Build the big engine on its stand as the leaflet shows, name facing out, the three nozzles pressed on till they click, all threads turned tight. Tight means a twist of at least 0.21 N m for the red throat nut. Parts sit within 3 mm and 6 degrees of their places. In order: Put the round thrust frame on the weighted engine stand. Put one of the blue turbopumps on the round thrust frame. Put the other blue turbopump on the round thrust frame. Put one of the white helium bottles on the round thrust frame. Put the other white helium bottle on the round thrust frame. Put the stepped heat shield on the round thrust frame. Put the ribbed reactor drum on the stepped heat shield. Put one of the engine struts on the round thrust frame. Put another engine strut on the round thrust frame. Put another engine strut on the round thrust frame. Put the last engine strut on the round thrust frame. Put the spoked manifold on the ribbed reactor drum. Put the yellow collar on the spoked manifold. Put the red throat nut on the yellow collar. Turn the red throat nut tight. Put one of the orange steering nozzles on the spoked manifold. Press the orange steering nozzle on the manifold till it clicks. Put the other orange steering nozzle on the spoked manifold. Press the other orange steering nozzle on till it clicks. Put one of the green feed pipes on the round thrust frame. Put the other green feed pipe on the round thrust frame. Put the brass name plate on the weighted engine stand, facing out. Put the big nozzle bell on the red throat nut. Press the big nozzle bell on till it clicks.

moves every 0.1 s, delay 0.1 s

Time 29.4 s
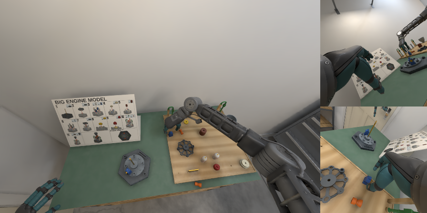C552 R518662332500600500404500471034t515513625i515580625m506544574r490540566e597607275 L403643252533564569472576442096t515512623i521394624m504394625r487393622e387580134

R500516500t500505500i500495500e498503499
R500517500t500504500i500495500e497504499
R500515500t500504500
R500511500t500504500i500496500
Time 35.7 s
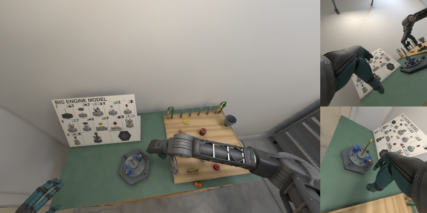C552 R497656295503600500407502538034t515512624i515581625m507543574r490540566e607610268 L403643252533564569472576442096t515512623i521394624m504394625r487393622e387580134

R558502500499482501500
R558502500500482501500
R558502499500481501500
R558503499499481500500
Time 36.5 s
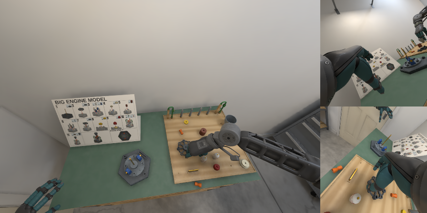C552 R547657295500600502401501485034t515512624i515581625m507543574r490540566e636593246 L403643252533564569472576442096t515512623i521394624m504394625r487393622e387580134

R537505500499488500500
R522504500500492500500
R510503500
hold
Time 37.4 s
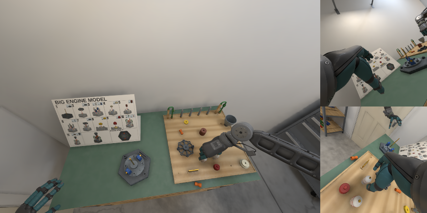C552 R561660295500600501404500471033t515513624i515580625m507543574r490540566e640589240 L403643252533564569472576442096t515512623i521394624m504394625r487393622e387580134

R499518500t500504500i500495500
R500513500t500504500i500495500
R500509499t500504500i500495500
Rt500504500i500495500
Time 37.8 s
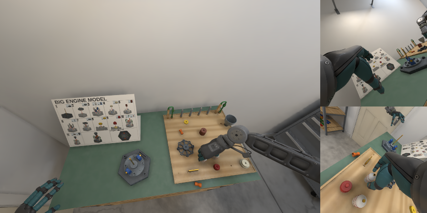C552 R561667295500600501404500471023t515519625i515573625m507543574r490540566e639591242 L403643252533564569472576442096t515512623i521394624m504394625r487393622e387579134

Rt500505500i500495500
Rt500505500i500495500
R500500500t500505500i500494500
Rt500505500i500494500
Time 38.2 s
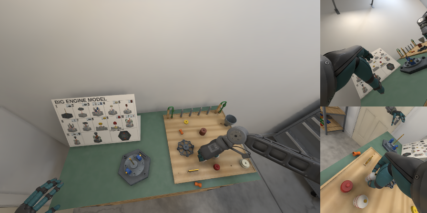C552 R561668295500600501404501471015t515525625i515567626m507543574r490540566e639591242 L403643252533564569472576442096t515512623i521394624m504394625r487393622e387579134

Rt500505500i500494500
Rt500503499i500496499
R500499500t500508497i501492497m500500498r500500499
R500498500t501514496i502487495m500500497r500500497
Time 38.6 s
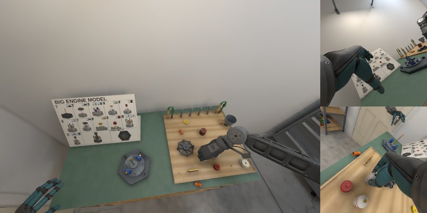C552 R561668295500600501404501471011t515527625i515563626m507543574r490540566e639591242 L403643252533564569472576442096t515512623i521394624m504394625r487393622e387579134

R500496500t501515496i502486495m500500497
R497490500m500500497r500500497
R492481500t502515496i502487496m500500497r500500497
R481475501m500500497
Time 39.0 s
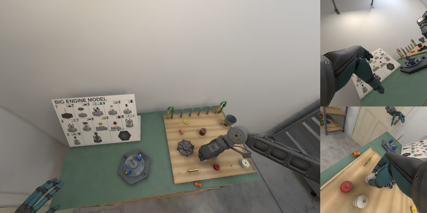C552 R560666295500600501404500471009t515528624i515562625m507544571r490540562e639590242 L403643252533564569472576442096t515512623i521394624m504394625r487393622e387579134

R467474500m500500497r500500497
R453476500
R446478499m500500497r500501497
R444479500
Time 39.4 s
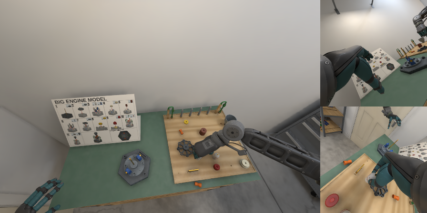C552 R548656295500600501404500471009t515528624i515562625m507544567r490540559e636592247 L403643252533564569472576442096t515512623i521394624m504394625r487393622e387579134

R444480500m500500497e472511533
R444480500m500501498r500501499e469508534
R444481499
R444480499500501500500
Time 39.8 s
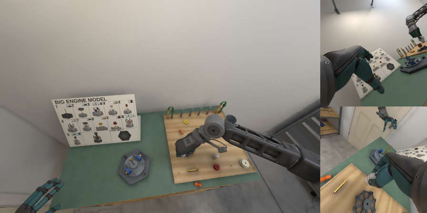C552 R526648294500600501404500471009t515528624i515562625m507544564r490541557e625597260 L403643252533564569472576442096t515512623i521394624m504394625r487393622e387579134

R444480499r500501499
R444480499
R444481500e455499529
R444480500e454495527
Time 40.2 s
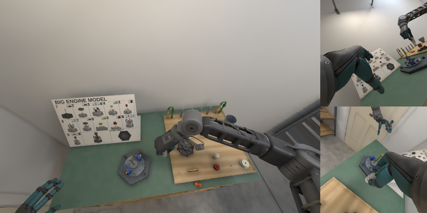C552 R503640294500600500404500471010t515528624i515562625m507545563r490543556e609599272 L403643252533564569472576442096t515512623i521394624m504394625r487393622e387580134

R445480500500501501500
R445481499
R444483499
R448492499
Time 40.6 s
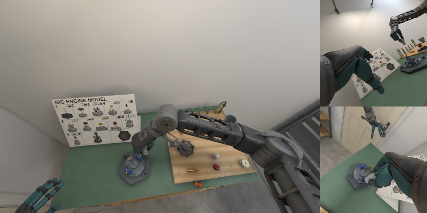C552 R481632294500600500404500472010t515528624i515562625m507545563r490543555e589597282 L403643252533564569472576442096t515512623i521394624m504394625r487393622e387579134

R456508499
R468527499
R479543500e482515496
R487551500
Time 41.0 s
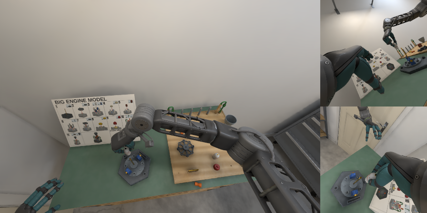C552 R463634293500600500404500472010t515528624i515562625m507545563r490543555e572598285 L403643252533564569472576442096t515512623i521394624m504394625r487393622e387579134

R493551500
R497542499
R499529500
R500516500
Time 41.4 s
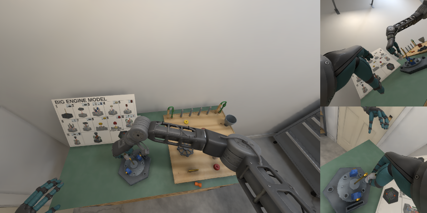C552 R459654293500600500404500472010t515528624i515562625m507545563r490543555e568606282 L403643252533565569472576442096t515512623i521394624m504394625r487393622e387579134

R500507501
hold
hold
R500499500
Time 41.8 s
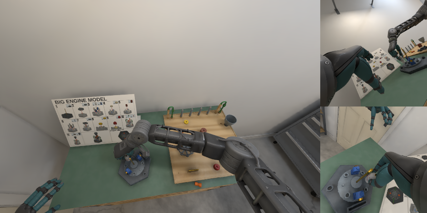C552 R459658293500600500404500472010t515528624i515562625m507545563r490543555e568608281 L403643252533565569472576442096t515512623i521394624m504394625r487393622e387579134

hold
hold
hold
R500499499
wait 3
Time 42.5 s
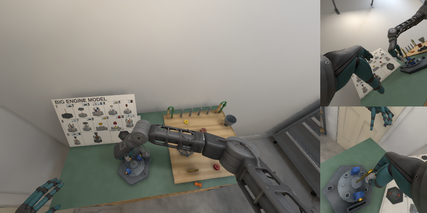C552 R459658293500600500404500472010t515528624i515562625m507545563r490543555e568608281 L403643252533564569472576442096t515512623i521394624m504394625r487393622e387579134

R500501500
R499503500501500500500
R499507500
R499509500
R499510500
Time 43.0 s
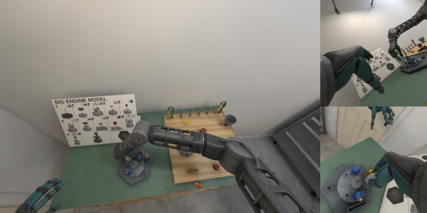C552 R459660293500600501404500472010t515528624i515562625m507545563r490543555e568608281 L403643252533564569472576442096t515512623i521394624m504394625r487393622e387579134

R499509499
R500507499
R500505500
hold
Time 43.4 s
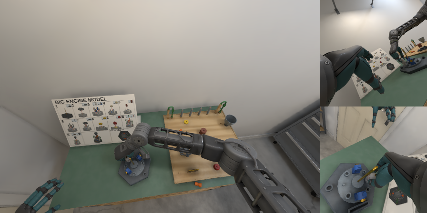C552 R458663293500600501404500472010t515528624i515562625m507545563r490543555e568610280 L403643252533565569472576442096t515512623i521394624m504394625r487393622e387579134

R500501500
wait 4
R500501500
hold
hold
R500500500t501507498i501493498
Rt499500500i500499500
Rt500498500i500502500
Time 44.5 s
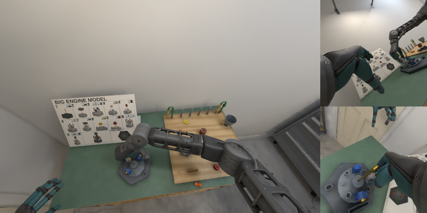C552 R458663293500600501404500472010t515528624i515562625m507545563r490543555e568610280 L403643252533564569472576442096t515512623i521394624m504394625r487393622e387579134

R500499500t500496500i500504500
R501495501t500490500i500512500m500500502r500499503
R502489501t500485500i500517500m500499505r500499505
R506478500t500489500m500498507r500499505e508488506
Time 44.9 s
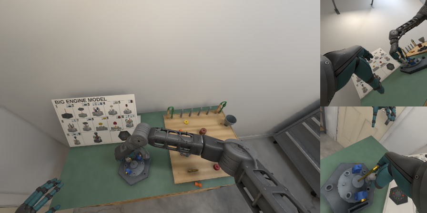C552 R459663293500600501404500472018t515523624i515568625m507545564r490542556e568610280 L403643252533564569472576442096t515512623i521394624m504394625r487393622e387579134

R511467500501499500500m499499507r500499506
R521459501502498500500t500499500m499500505r500499505
R529457501502497500500m500501503r500499504
R537461501502497501500
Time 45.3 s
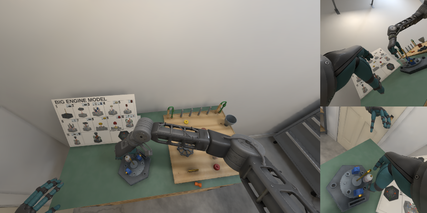C552 R463651293499600503404500471035t515512624i515581625m506543572r490541564e573604282 L403643252533564569472576442096t515512623i521394624m504394625r487393622e387579134

R541469501502496501500m500500501
R547484501502496501500
R551497501502495501500
R555508502502495501500e549499481
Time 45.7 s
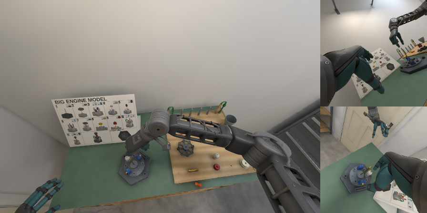C552 R479638294497600506406500466035t515512624i515581625m506544574r490540566e588600281 L403643252533564569472576442096t515512623i521394624m504394625r487393622e387579134

R556511502503495501500e549496478
R556512502503495501500
R555512501502495501500
R555512502502495501500
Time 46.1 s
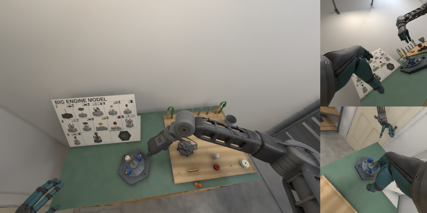C552 R501642295495599510408500460035t515512624i515581625m506543574r490540566e608599273 L403643252533564569472576442096t515512623i521394624m504394625r487393622e387579134

R556512502503495501500
R556512502503495501500
R556513502503495501500
R555512502503495501500e531484468
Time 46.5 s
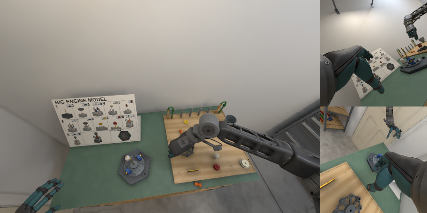C552 R524646296492599514411500454035t515512624i515581625m506543574r490540566e625597260 L403643252533564569472576442096t515512623i521394624m504394625r487393622e387579134

R556512502503495501500e527482469
R556512502503495501500
R556512502502495501500
R556512502502495501500
